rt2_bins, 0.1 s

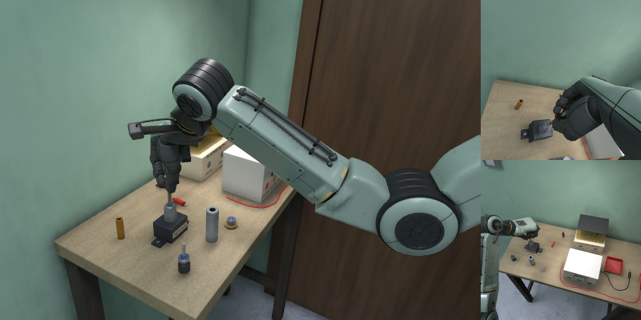R 765 117 135, 5 -3 -100, 85 -52 5, 10, tips 21 42 147, 32 70 149, 8 71 149, -13 52 68. Camera 359 542 484, 44 -77 -45, -85 -52 6

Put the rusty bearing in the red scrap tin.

0 128 128 132 128 128 128 255 128 128 128 128 128 128 128 128 128 128 128 128
